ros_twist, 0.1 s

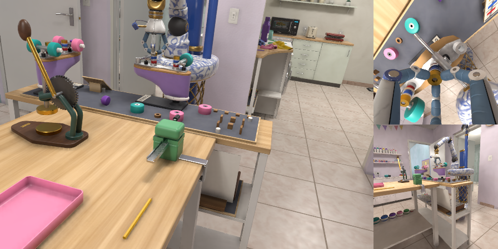R 472 48 1009, 0 1 -100, -95 -32 -1, 22, tips 0 -21 132, 16 10 132, -16 10 133. Base. Camera 1678 587 1246, -88 -26 -39, -32 94 10

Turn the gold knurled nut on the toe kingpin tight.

twist: {linear: {x: 0.000, y: 0.000, z: 0.000}, angular: {x: 0.00, y: 0.00, z: 0.00}}
gripper: {position: 0.027}
thumb: {thumb_x: 0.000, thumb_y: 0.000, thumb_z: 0.000}
index: {index_x: 0.000, index_y: 0.000, index_z: 0.000}
middle: {middle_x: 0.000, middle_y: 0.000, middle_z: 0.000}
cmd_vel: {linear: {x: 0.000, y: 0.000}, angular: {z: 0.00}}
